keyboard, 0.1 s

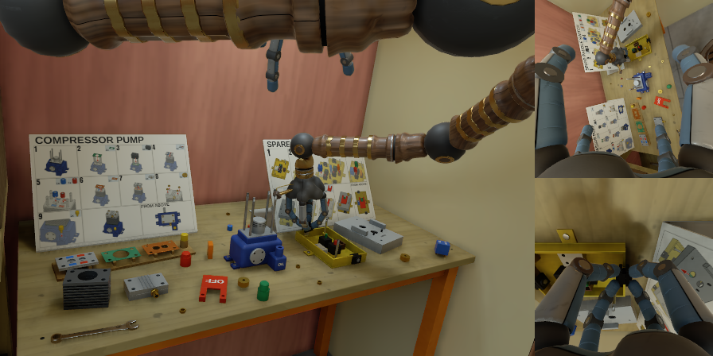R 200 545 1298, 20 97 11, 25 -16 95, 25, tips 0 -22 176, 22 2 176, 2 22 176, -21 -2 177. L 75 -5 916, 23 78 58, 82 16 -55, 195, tips 0 110 179, 110 0 179, 0 -110 179, -110 0 179. Camera 601, 3 29 96, 99 -11 0

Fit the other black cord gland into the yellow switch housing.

R> a1 f1 s1 x15
